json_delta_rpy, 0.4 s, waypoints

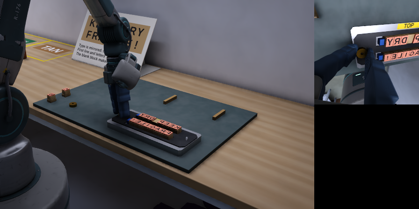R 432 5 47, -7 -20 -98, -30 -93 21, 23. Base. Camera -260 -699 523, 70 58 -41, 64 -77 1

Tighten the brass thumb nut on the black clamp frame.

{"arm": {"position": {"x": -5.7, "y": 7.1, "z": -0.1}, "rotation": {"roll": -0.7, "pitch": 0.2, "yaw": -49.4}, "grip": 0.00}, "base": {"forward": -0.1, "left": 0.0, "turn_left": 0.0}}
